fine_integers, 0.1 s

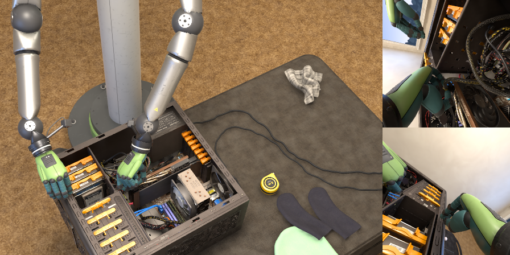R 704 -129 679, 37 24 -90, 78 44 44, 0, tips 11 46 120, 22 48 125, 4 54 126, -13 51 122, -27 53 110. L 656 74 612, 41 30 -86, -54 84 4, 6, tips 20 -32 106, 18 -61 109, 6 -45 63, -10 -43 56, -22 -42 51. Camera 1533 134 2211, -57 6 -82, 3 100 5
70352,-12902,67861,14380,24839,5999,0,1128,4583,12048,2235,4837,12506,350,5387,12625,-1251,5066,12154,-2718,5328,10951,65595,7389,61242,-7226,25320,2472,559,1951,-3217,10633,1830,-6052,10883,640,-4501,6268,-1008,-4333,5553,-2184,-4157,5078

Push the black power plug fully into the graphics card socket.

70372,-12888,67835,14379,24844,5993,0,1305,4594,12064,2198,4758,12499,397,5142,12500,-1250,5072,12153,-2711,5335,10950,65833,8006,61139,-7169,25296,2520,0,1899,-5147,9490,2222,-4065,9555,643,-4505,6264,-1021,-4363,5530,-2142,-4156,5079
